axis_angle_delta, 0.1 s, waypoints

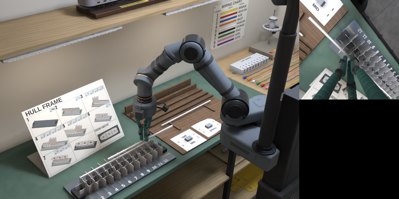R 399 373 103, 1 -1 -100, -100 0 -1, 12. Base. Camera -621 1228 1125, 64 -56 -53, -65 -76 1

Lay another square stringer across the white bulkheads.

position: -1.0 5.2 0.1; rotation: -0.25 -0.11 0.96 0.5; gripper: 0.0
base: 0.0 0.0 0.0
